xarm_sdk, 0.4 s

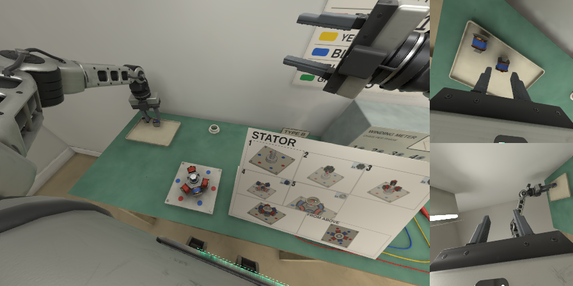R 436 -25 1219, 34 94 0, 0 0 -100, 50. L 519 465 844, 1 0 -100, 41 -91 1, 42. Base. Head 18 51. Camera 112 23 1302, 60 19 -78, 31 -95 0
right.set_servo_cartesian([436.3, -24.5, 1218.6, -90.2, 0.1, -20.1])
right.set_gripper_position(386)
left.set_servo_cartesian([519.3, 465.4, 844.2, 179.7, -0.2, 24.4])
left.set_gripper_position(326)
base.move(0.0, 0.0, 0.0)
head.move(17.9, 51.1)

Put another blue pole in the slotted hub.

right.set_servo_cartesian([436.5, -24.5, 1218.5, -90.3, 0.2, -20.1])
left.set_servo_cartesian([521.0, 464.2, 812.9, 179.7, -0.2, 24.4])
base.move(-0.1, 0.0, 0.0)
